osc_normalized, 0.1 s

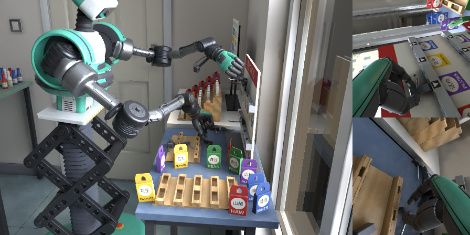R 502 115 31, 31 -10 -94, 32 95 0, 8, tips 15 30 124, 15 63 126, 7 44 74, -10 40 66, -22 39 60. L 650 48 301, 83 0 -56, -2 100 -2, 6, tips 15 -32 124, 16 -62 125, 6 -45 63, -10 -42 56, -22 -42 51. Base. Camera 528 -1213 583, -11 94 -33, 99 11 0

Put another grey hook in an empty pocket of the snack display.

[0.004, 0.002, -0.020, 0.000, 0.000, 0.000, 0.83, 0.000, 0.000, 0.000, 0.000, 0.000, 0.000, 0.000, 0.000, 0.000, 0.000, 0.000, 0.000, 0.000, 0.000, 0.000, 0.003, 0.002, -0.007, 0.000, 0.000, 0.000, 0.99, 0.000, 0.000, 0.000, 0.000, 0.000, 0.000, 0.000, 0.000, 0.000, 0.000, 0.000, 0.000, 0.000, 0.000, 0.000, 0.000, 0.000, 0.000]
